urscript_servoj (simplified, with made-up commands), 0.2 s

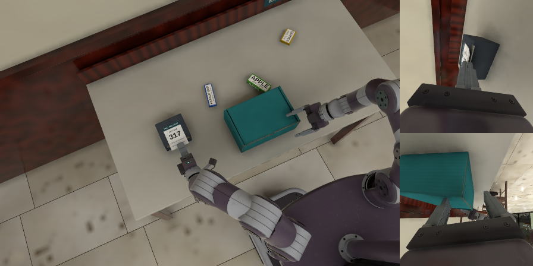R joints 11 21 47 100 -95 -47 -4, 413 -92 873, 22 70 -68, -96 4 -26, 78. L joints 34 44 48 88 -34 -75 90, 532 357 858, 97 0 -25, -25 0 -97, 0. Torso joints 686. Base. Camera 148 374 2119, 30 -8 -95, -42 -91 -6
right: servoj([0.1959, 0.3732, 0.8186, 1.7389, -1.6640, -0.8190, -0.0765])
right: rq_move(42)
left: servoj([0.5847, 0.7603, 0.8372, 1.5329, -0.5895, -1.3117, 1.5726])
left: rq_move(255)
set_torso([0.686])
set_base([0.000, 0.000, 0.0000])

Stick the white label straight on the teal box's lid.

right: servoj([0.1929, 0.3814, 0.8184, 1.7353, -1.6649, -0.8153, -0.0705])
right: rq_move(43)
left: servoj([0.5859, 0.6580, 0.8435, 1.6195, -0.5910, -1.3016, 1.5764])
set_base([0.000, 0.000, 0.0003])
